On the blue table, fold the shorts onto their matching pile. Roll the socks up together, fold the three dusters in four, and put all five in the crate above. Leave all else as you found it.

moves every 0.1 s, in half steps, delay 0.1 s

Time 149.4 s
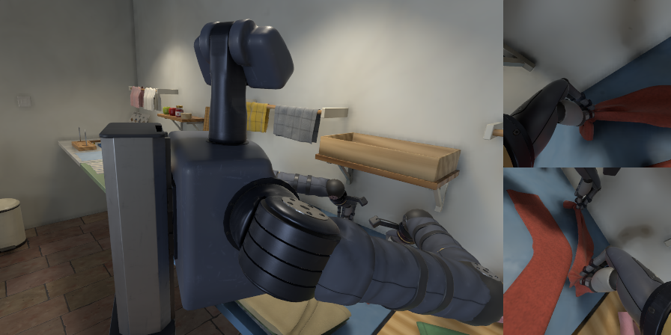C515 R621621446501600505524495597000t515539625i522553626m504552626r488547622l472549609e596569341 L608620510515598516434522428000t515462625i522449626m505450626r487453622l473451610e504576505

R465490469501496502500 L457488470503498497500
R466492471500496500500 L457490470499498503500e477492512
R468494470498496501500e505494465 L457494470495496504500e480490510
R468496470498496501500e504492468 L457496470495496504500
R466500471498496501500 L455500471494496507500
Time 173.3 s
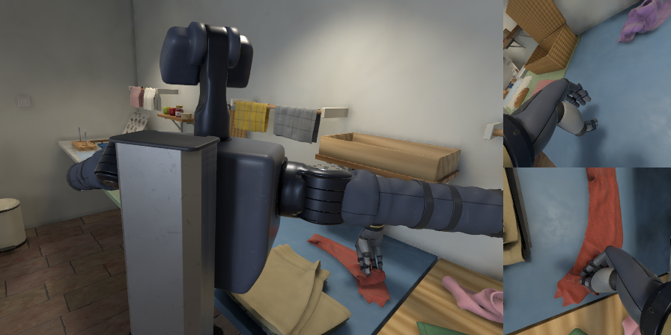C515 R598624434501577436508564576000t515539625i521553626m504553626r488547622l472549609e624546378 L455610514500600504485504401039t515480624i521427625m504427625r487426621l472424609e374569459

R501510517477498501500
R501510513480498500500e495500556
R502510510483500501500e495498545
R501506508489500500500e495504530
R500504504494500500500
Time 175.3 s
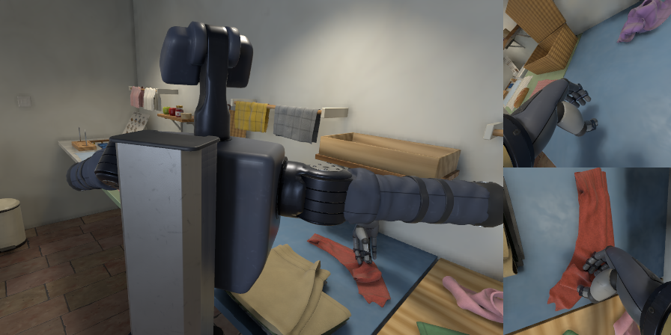C515 R599618442500580440508560580033t515523624i521571625m504571625r488570622l472573609e624544376 L455610514501600504485504401039t515480624i521427625m504427625r487426621l472424609e374569459

R499480466528502499500
R498486460528500499500
R496492454529500501500
R494496450529502501500
R494502450526502500500e463496401
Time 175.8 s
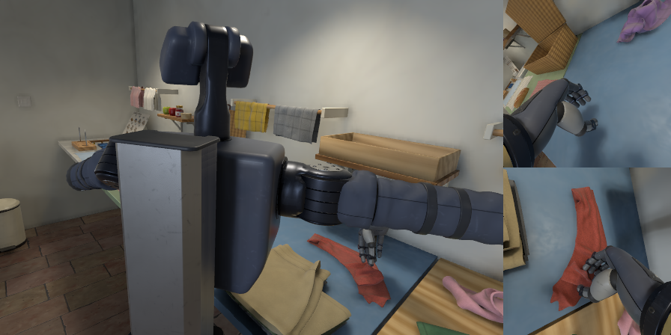C515 R598615432500593464509536593033t515523624i521571625m504571625r488571622l472573609e619543349 L455610514501600504485504401039t515480624i521427625m504427625r487426621l472424609e374569459

R495510452526500500500e458498405
R496516454527500502500e451496408
R495522457527500502500e448494418
R496528460526502500500
R498530470522502500500
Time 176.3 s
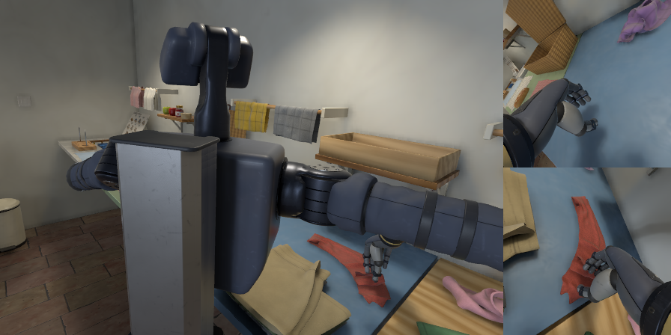C515 R597619421500599489510511599033t515523624i521571625m504571625r488571622l472573609e606541326 L455610514500600504485504401039t515480624i521427625m504427625r487426621l472424609e374569459

R498530479514500498500
R499526487508500499500
R499518492506500500500
R500510496
hold
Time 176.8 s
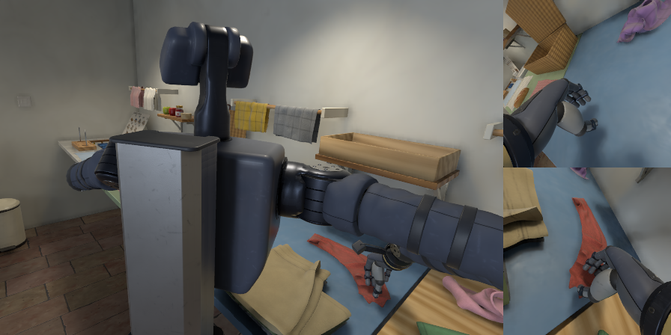C515 R597626417500600500510500599033t515523624i521571625m504571625r488571622l472573609e602542321 L455610514500600504485504401039t515480624i521427625m504427625r487426621l472424609e374569459

hold
hold
R498506501
R498512501
R501516502
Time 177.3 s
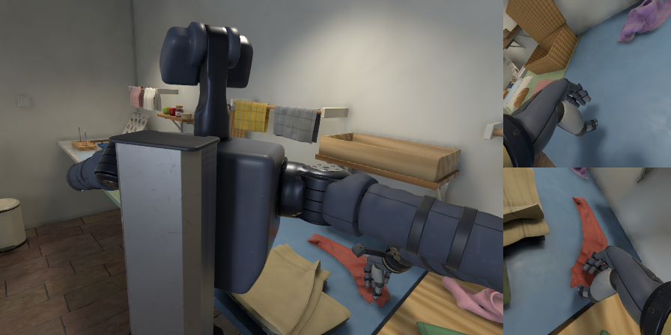C515 R597627417500600500510500599033t515523624i521571625m504571625r488571622l472573609e602543321 L455610514501600504485504401039t515480624i521427625m504427625r487426621l472424609e374569459

R501514502499500503500
R498508501
R500502500500500500500
hold
hold
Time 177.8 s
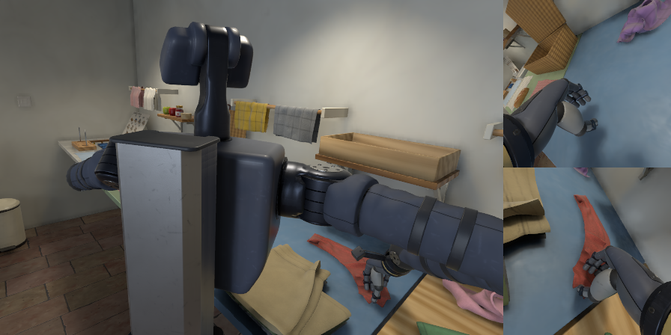C515 R597629417500600500510500599033t515523624i521571625m504571625r488571622l472573609e603544323 L455610514501600504485504401039t515480624i521427625m504427625r487426621l472424609e374569459

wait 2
R500502500
hold
R500502500
R500502500
R500502500
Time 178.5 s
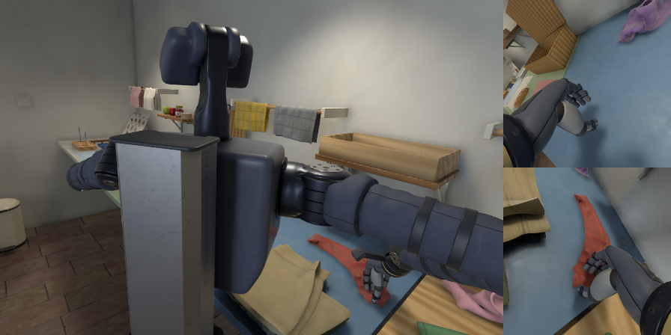C515 R597630417500600500510500599033t515523624i521571625m504571625r488571622l472573609e603544323 L455610514500600504485504401039t515480624i521427625m504427625r487426621l472424609e374569459

hold
R498502501
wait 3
Rm500499500
Rt500504500i500496500m500496500r500494500l500495500
Rm500496500
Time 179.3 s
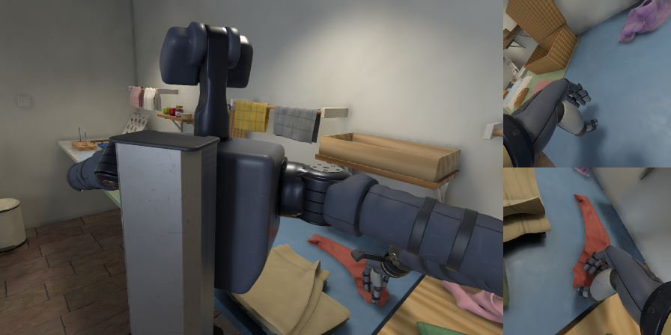C515 R596630417500600500510500599031t515523624i521570625m504570625r488570622l472572609e603544323 L455610514501600504485504401039t515480624i521427625m504427625r487426621l472424609e374569459

Rt500504500i500496500m500496500r500494500l500495500
Rt500504500i500496500m500496500r500494500l500495500
Rt500504500i500496500m500496500r500494500l500495500
R501502497i500496500m500495500r500494500l500495500
Rt500504500i500495500m500495500r500494500l501495500
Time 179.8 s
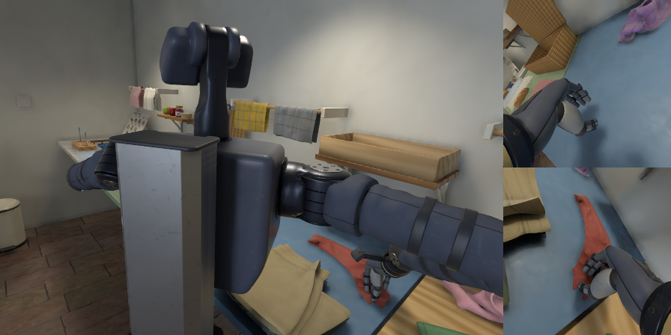C515 R596630417500600500510500599019t515530624i521564625m504563625r488559622l472563609e603544323 L455610514501600504485504401039t515480624i521427625m504427625r487426621l472424609e374569459

R500502500t500504500i500495500m500495500r500494500l501495500
R500504500t500504500i500495500m500495500r500494500l500495500
Rt500504500i500495500m500495500r500494500l500495500
Rt500504500i500495500m500495500r500494499l500495500
Rt500504500i500495500m500495500r500495499l500495500
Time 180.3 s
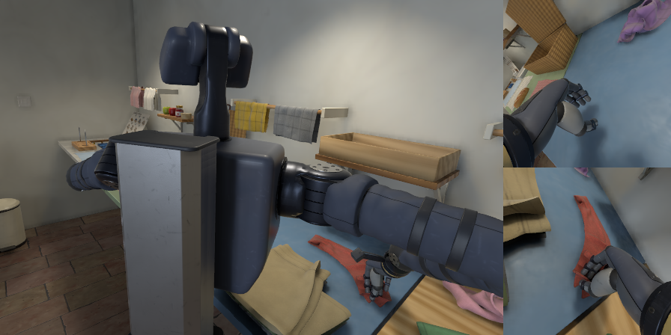C515 R596630417500600500510500599006t515535624i521557625m504556625r488550622l472556609e603544323 L454610514501600504485504401039t515480624i521427625m504427625r487426621l472424609e374569459

Rt500504500i500495500m500495500l500495500
Rt500505500i500495500m500495500l500495500
Rt500505500i500494499m500495500
Rt500506500i500494499m500494500
Rt500508499
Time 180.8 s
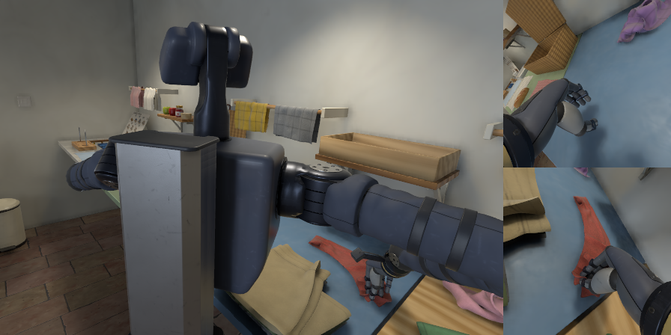C515 R596630417500600500510500599000t515537626i521552626m503550626r488547621l472549609e603544323 L454610514501600504485504401039t515480624i521427625m504427625r487426621l472424609e374569459

Rt501511497i499494498m501497499
Rt502525490i498487495m501493496
R501504497t504536482i497481491m501490494
Rt505539480i498479490m501489494
hold
Rt505536481
